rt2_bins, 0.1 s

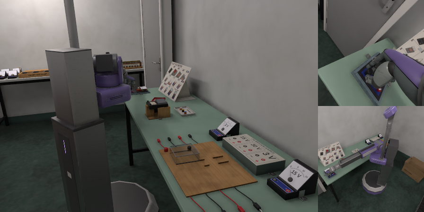R 661 570 45, 0 -1 -100, 98 -18 0, 16, tips 13 32 122, 24 63 123, 6 63 123, -8 29 70, -17 30 59. Base. Camera -777 -1274 606, 67 68 -31, 71 -71 -4

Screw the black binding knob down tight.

0 128 128 128 129 128 160 203 128 126 127 128 129 128 128 130 128 128 128 128 128 128 128 128 128 128
